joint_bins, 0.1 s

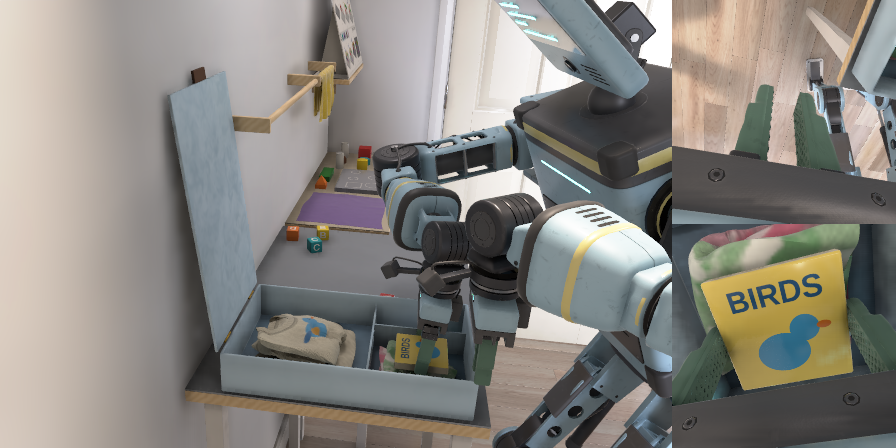R joints 102 4 -95 102 -109 90 114, 390 55 62, 12 -3 -99, -26 -96 0, 89. L joints 120 65 -91 131 -86 91 -129, 375 270 179, 0 0 -100, -27 -96 0, 18. Torso joints 428. Base. Camera 663 890 648, -13 -92 -38, -99 12 4

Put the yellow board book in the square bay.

127 128 127 128 127 127 128 185 128 128 128 128 128 128 128 42 128 128 128 128
